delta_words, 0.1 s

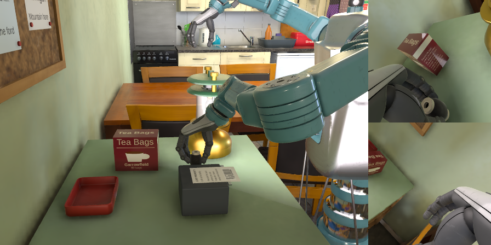R 69 97 1243, 0 100 0, -98 0 -19, 44, tips 15 17 125, 24 76 125, 7 76 126. L 31 373 784, 0 100 -1, 96 -1 -28, 26, tips 15 -25 124, 23 -66 125, 6 -65 125. Base. Camera 441, 0 32 95, 100 0 0

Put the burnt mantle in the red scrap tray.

R down 1 open 1t500500500i500500500m500500500 L left 54 up 15 near 13 ccw 4 close 15t500489498i499505499m500505498 B500500500
